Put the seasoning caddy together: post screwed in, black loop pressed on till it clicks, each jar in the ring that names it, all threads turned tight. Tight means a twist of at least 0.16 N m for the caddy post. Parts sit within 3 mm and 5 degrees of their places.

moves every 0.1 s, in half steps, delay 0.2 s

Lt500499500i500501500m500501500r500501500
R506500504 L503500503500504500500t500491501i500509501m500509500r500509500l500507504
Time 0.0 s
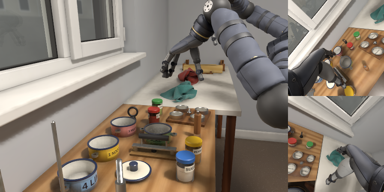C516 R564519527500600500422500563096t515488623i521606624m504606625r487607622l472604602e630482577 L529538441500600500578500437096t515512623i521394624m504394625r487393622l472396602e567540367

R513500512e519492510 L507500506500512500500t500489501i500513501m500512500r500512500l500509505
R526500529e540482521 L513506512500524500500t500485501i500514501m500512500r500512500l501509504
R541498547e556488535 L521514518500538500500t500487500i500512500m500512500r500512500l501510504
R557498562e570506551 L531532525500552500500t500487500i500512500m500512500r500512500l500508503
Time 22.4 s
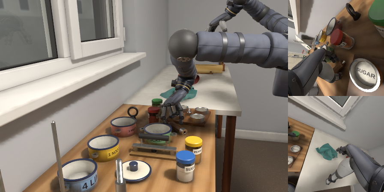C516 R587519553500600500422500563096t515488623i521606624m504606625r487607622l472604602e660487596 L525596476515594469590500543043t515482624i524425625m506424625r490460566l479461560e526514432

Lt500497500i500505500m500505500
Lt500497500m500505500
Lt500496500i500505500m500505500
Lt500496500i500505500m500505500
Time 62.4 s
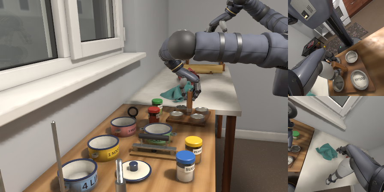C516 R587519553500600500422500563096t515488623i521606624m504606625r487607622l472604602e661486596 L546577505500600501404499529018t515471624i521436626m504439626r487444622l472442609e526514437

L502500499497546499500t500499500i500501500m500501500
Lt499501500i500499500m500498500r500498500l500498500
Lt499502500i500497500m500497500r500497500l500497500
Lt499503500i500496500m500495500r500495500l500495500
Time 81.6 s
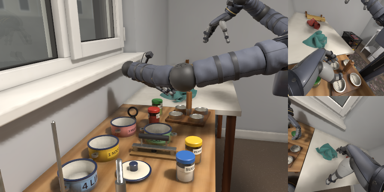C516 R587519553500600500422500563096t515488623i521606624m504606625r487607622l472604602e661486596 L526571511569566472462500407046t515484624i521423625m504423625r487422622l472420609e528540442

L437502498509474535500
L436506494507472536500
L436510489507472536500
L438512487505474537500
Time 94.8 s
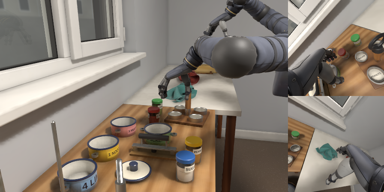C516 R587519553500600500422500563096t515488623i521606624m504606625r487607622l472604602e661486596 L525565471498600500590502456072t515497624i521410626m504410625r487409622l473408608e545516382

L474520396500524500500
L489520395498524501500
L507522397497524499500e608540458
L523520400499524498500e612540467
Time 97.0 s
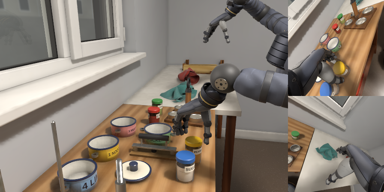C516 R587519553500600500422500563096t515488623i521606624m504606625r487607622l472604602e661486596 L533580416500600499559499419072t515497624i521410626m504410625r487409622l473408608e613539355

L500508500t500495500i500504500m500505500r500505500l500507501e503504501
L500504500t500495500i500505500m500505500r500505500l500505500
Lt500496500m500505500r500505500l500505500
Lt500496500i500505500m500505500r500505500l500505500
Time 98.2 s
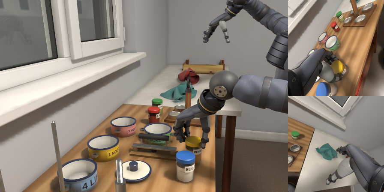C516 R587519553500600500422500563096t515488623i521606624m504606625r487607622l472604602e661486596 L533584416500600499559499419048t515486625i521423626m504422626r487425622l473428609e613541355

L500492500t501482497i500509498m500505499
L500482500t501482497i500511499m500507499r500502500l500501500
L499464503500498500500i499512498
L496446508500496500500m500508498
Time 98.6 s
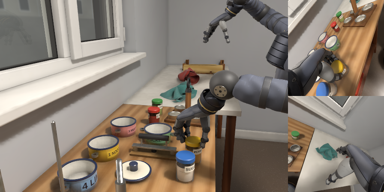C516 R587519553500600500422500563096t515488623i521606624m504606625r487607622l472604602e661486596 L533583416500600499559499419045t515483625i521424626m504423625r487429622l472427609e613541355

L491430521500490500500l500501500e471488496
L483422536500482500500e452486497
L477420553500472500500e431476498
L474426567500464500500e412468503
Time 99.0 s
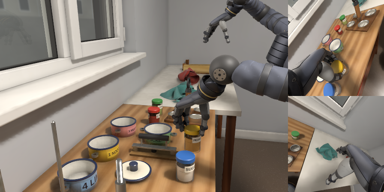C516 R587519553500600500422500563096t515488623i521606624m504606625r487607622l472604602e661486596 L532572418500600500563499422045t515483624i521424626m504423626r487430622l472428609e610538354

L472442581500458500500e392464512
L476458590500454500500
L485476593500454500500
L495490596501454502500
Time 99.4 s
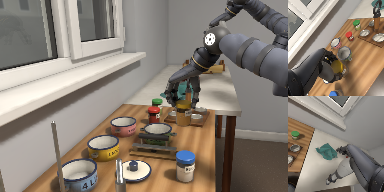C516 R587519553500600500422500563096t515488623i521606624m504606625r487607622l472604602e661486596 L526557432500600499580499441045t515484625i521424626m503424625r487430622l472429609e590532355

L506496596501452502500
L516498594502452499500
L525502591502452499500
L535506589500452500500e384462635
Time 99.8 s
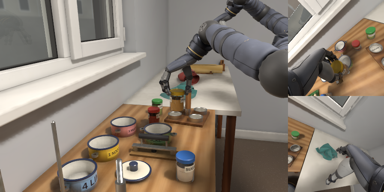C516 R587519553500600500422500563096t515488623i521606624m504606625r487607622l472604602e661486596 L525554453500600499596500472045t515484625i521424626m503424625r487430622l472429609e561522368

L548518584500454500500e402464649
L555530580500454500500e424460656
L561546571500454500500e445456657
L562554562500456500500e467456653
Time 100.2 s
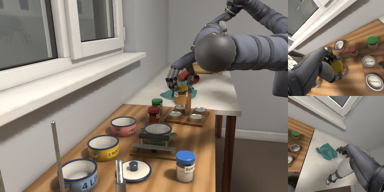C516 R587519553500600500422500563096t515488623i521606624m504606625r487607622l472604602e661486596 L532556472500600500600500508045t515484625i521424626m503424625r487430622l472429609e536514396

L557554549500464500500e485464631
L546548538502472499500e498472605
L532534524502480499500e503482571
L519522512500488500500e503490544
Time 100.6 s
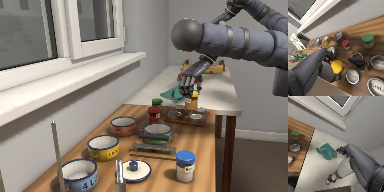C516 R587519553500600500422500563096t515488623i521606624m504606625r487607622l472604602e661486596 L545567486500600499592500538045t515484625i521424626m503424625r487430622l472429609e528505429

L508510505502494499500e506488521
Le503486503
Lt500482496i500511498e504484500
hold
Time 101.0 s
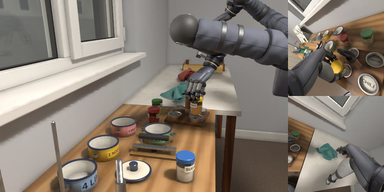C516 R587519553500600500422500563096t515488623i521606624m504606625r487607622l472604602e661486596 L550573490500600500588500548045t515484625i521424626m503424625r487430622l472429609e528502441

Le503492501
hold
hold
hold
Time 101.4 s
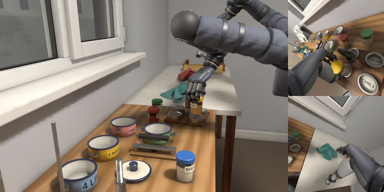C516 R587519553500600500422500563096t515488623i521606624m504606625r487607622l472604602e661486596 L550573490500600500588500548045t514484624i521424625m503423625r487430622l472429609e529499441

L500504500e504492505
L501512497e505490507
L501516497e503494509
L500520500e502498512
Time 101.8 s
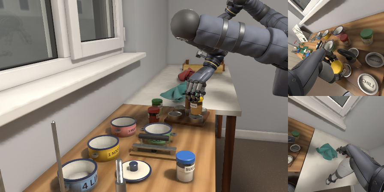C516 R587519553500600500422500563096t515488623i521606624m504606625r487607622l472604602e661486596 L550573490500600500588500548045t514484624i521424625m503423625r487430622l472429609e529498441

L500522500e499506509
L502520499e499508509
L500514500
L500510500
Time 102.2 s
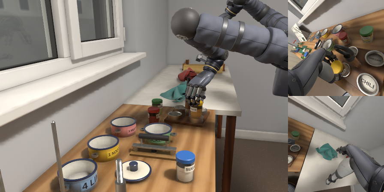C516 R587519553500600500422500563096t515488623i521606624m504606625r487607622l472604602e661486596 L550578489500600500588500548045t514484624i521424625m503423625r487430622l472429609e529498443

hold
hold
hold
Lt501491499i500505499m501503499
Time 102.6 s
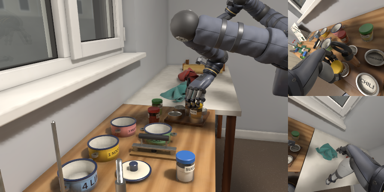C516 R587519553500600500422500563096t515488623i521606624m504606625r487607622l472604602e661486596 L550580489500600500588500548045t514484624i521424625m504424625r487430622l472429609e529499444

Lt499500500i500501500m500501500
Lt500501500i500498500m500499500r500498500l500498500
Lt500502500i500497500m500497500r500497500l500497500
Lt500503500i500496500m500496500r500495500l500495500
Lt500507500i500492500m500492500r500488500l500488500
Lt500511500i500489500m500489500r500483500l501485500
Lr500485500
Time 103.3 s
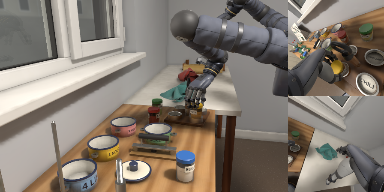C516 R587519553500600500422500563096t515488623i521606624m504606625r487607622l472604602e661486596 L550580489500600500588500548052t514487624i521420625m504420625r487426622l472425609e529499444

Lt501505500
Li500498500l500496499
hold
hold
hold
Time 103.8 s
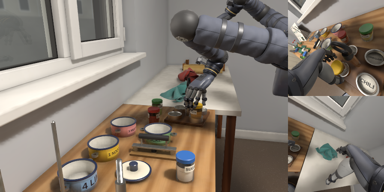C516 R587519553500600500422500563096t515488623i521606624m504606625r487607622l472604602e661486596 L550580489500600500588500548072t515497624i521410626m504410625r487410622l473409609e529499444

hold
L499494498
L499484498
L493472492
L480462482
L462466467
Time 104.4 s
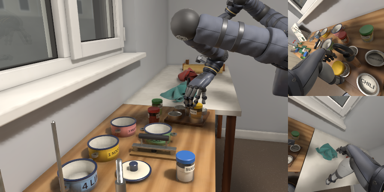C516 R587519553500600500422500563096t515488623i521606624m504606625r487607622l472604602e661486596 L550578489500600500588499548072t515497624i521410626m504410625r487410622l473409608e529498443

L448480451500504500500
L438492436501510502500
L434498424503520501500e524524359
L438500420503530501500e541538340
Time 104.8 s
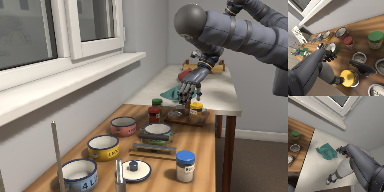C516 R587519553500600500422500563096t515488623i521606624m504606625r487607622l472604602e661486596 L540572481500600501589499546072t515497624i521410626m504410625r487410622l473409608e530496428

L449500421505536502500e562564334
L457500424505540502500
L463500428505542502500
L467502429505542502500e620618375
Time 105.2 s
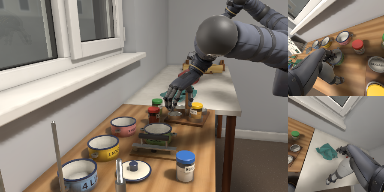C516 R587519553500600500422500563096t515488623i521606624m504606625r487607622l472604602e661486596 L528572463500600504597499524072t515497624i521410626m504410625r487410622l473409608e539506393

L471502421504544500500e636602401
L472500408504548500500e651580418
L476500400506552500500e649566441
L483500397506552500500e628550465
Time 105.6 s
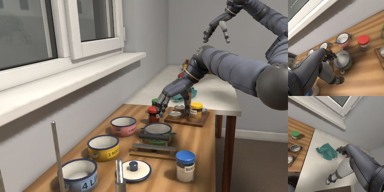C516 R587519553500600500422500563096t515488623i521606624m504606625r487607622l472604602e661486596 L520572447502600508600499491072t515497624i521410626m504410625r487410622l473409608e565530366

L490502397506554500500e602536481
L495506395506556498500e574528492
L503508394505556496500e548520497
L511508398505556496500e528516500
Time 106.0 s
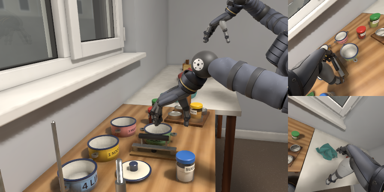C516 R587519553500600500422500563096t515488623i521606624m504606625r487607622l472604602e661486596 L517572424507599511588499452072t515497624i521410626m504410625r487410622l473409608e593541357

L516510405505554496500e513512501
L517510419503546497500
L515508437501536497500
L511506460501526497500
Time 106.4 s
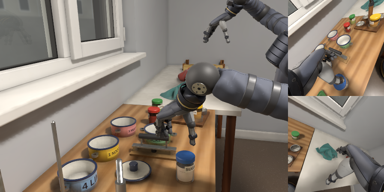C516 R587519553500600500422500563096t515488623i521606624m504606625r487607622l472604602e661486596 L520574402514598512562500422072t515497624i521410626m504410625r487410622l473409608e600545357

L507504478499516498500
L503502490
hold
hold
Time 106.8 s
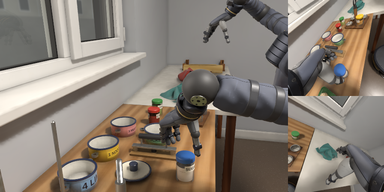C516 R587519553500600500422500563096t515488623i521606624m504606625r487607622l472604602e661486596 L522576394517598510548500412072t515497624i521410626m504410625r487410622l473409608e599544357

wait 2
L502506499
L501514497
L501522497
L502526499
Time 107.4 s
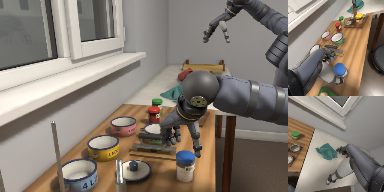C516 R587519553500600500422500563096t515488623i521606624m504606625r487607622l472604602e661486596 L523576394517598509548500412072t515497624i521410626m504410625r487410622l473409608e599544357

L500526500
L500522500t500495500i500504500m500504500r500503500l500505501
L500514500t500494500m500505500r500504500
L500510500t500494500i500504500m500505500r500504500
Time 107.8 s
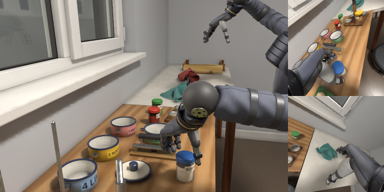C516 R587519553500600500422500563096t515488623i521606624m504606625r487607622l472604602e661486596 L523582393518598509548500412072t515497624i521410626m504410625r487410622l473409608e600545357

Lt500495500i500504500m500505500r500505500
Lt500495500i500504500m500505500r500505500
Lt500495500i500505500m500505500r500505500l499497498
Lt500496500i500505500m500505500r500505500l499492498
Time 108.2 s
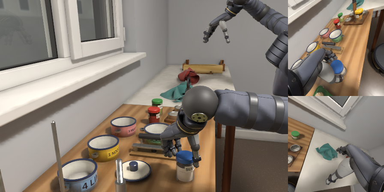C516 R587519553500600500422500563096t515488623i521606624m504606625r487607622l472604602e661486596 L523584393518598509548500412059t515490624i521415626m504416625r487415622l474417611e600545357

Lt500496500i500505500m500505500r500505500
Lt500496500i500505500m500505500r500505500
Lt500496500i500505500m500500499r500505500
Lt500501500i500505500m500499500r500506500
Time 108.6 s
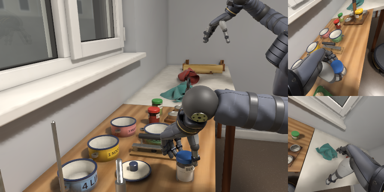C516 R587519553500600500422500563096t515488623i521606624m504606625r487607622l472604602e661486596 L523584393517598509548500412049t515485624i521421626m504421626r487421622l473411609e600545357

Lt500497500i500502500m500502500
Lt500490499i500505499m500505500
L500498500t501483498i499507499m500506499l500501500
L500492500t501482497i499508498e496504501
L501482502t501482497i499510499m500507499r500502500e498504501
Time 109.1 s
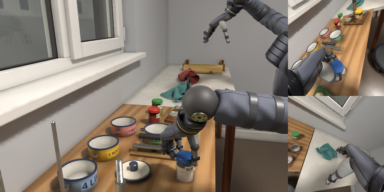C516 R587519553500600500422500563096t515488623i521606624m504606625r487607622l472604602e661486596 L523584393517598509548500412047t515485624i521423626m504422626r487428622l473409609e600545357

L501464504i500511498m501507498l500502501
L501446508m501508498
L502430523
L503420537l500499500
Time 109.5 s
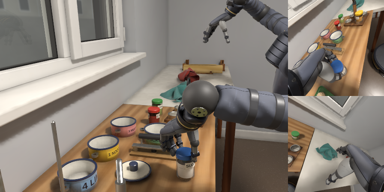C516 R587519553500600500422500563096t515488623i521606624m504606625r487607622l472604602e661486596 L523580394517598509548500413045t515483624i521423626m503422626r487429622l473411609e600545357

L504420556e475488501
L504426573
L504442586
L506458592
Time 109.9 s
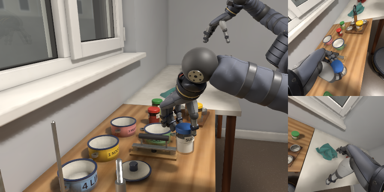C516 R587518553500600500422500563096t515488623i521606624m504606625r487607622l472604602e661486596 L523563402517598509548500412045t515483624i521424625m504423626r487430622l473412610e596542356

L507476593
L506488596e457488510
L506496596
L505498594
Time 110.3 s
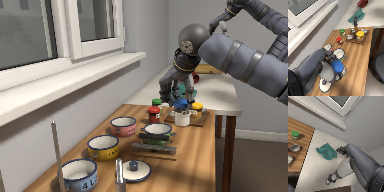C516 R587519553500600500422500563096t515488623i521606624m504606625r487607622l472604602e661486596 L524554421517598509548499412045t515483624i521424625m504423626r487430622l473412610e587537357

L507500593
L507500593
L505498594
L505498594
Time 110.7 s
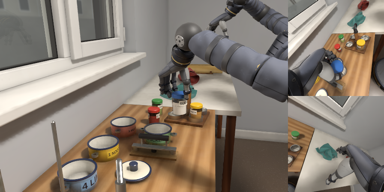C516 R587519553500600500422500563096t515488623i521606624m504606625r487607622l472604602e661486596 L525553443518598509548499412045t515483624i521424625m504423626r487430622l473412610e576532360

L505502594
L507506593
L507518593
L505532594
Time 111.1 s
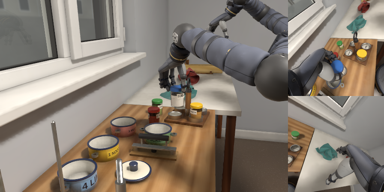C516 R587519553500600500422500563096t515488623i521606624m504606625r487607622l472604602e661486596 L527554464518598509548499412045t515483624i521424625m504423626r487430622l473412610e562524367

L504548590
L504558586e444476568
L504558573e453482558
L502548557
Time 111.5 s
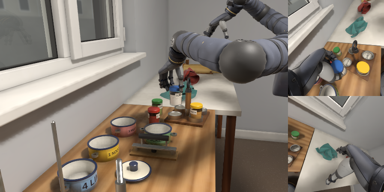C516 R587519553500600500422500563096t515488623i521606624m504606625r487607622l472604602e661486596 L528561485518598509548499412045t515483624i521424625m504423626r487430622l473412610e547518380

L503536537
L501520521
L499508509
hold
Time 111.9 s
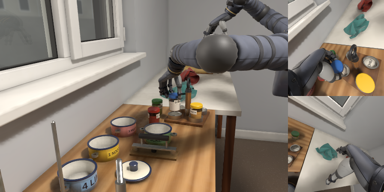C516 R587519553500600500422500563096t515488623i521606624m504606625r487607622l472604602e661486596 L529572498518598509548499412045t515483624i521424625m504423626r487430622l473412610e538515392

hold
hold
hold
L501506497
L501512497
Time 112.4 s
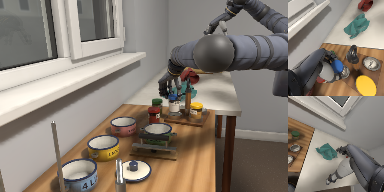C516 R587519553500600500422500563096t515488623i521606624m504606625r487607622l472604602e661486596 L529573499518598509548500412045t515483624i521424625m504423626r487430622l473412610e538516393

L502518499
L502520499
L500522500
L500520500
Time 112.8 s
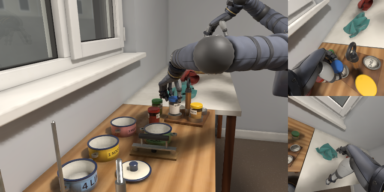C516 R587519553500600500422500563096t515488623i521606624m504606625r487607622l472604602e661486596 L529576499518598509548500412045t515483624i521424625m504423626r487430622l473412610e538516393

L500514500
L500510500
hold
hold
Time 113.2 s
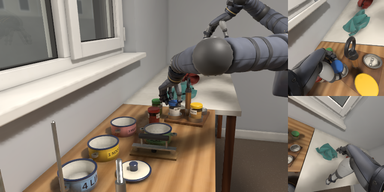C516 R587519553500600500422500563096t515488623i521606624m504606625r487607622l472604602e661486596 L529580499518598509548500412045t516483624i521424625m504423626r487430622l473412610e537518394

hold
L499502498t501487498i499507499m500505499
Lt500495500i500502500m500502500
Lt500501500i500499500m500499500r500499500
Lt500502500i500498500m500498500r500497500l500498499
Lt500503500i500497500m500497500r500496500l500496499
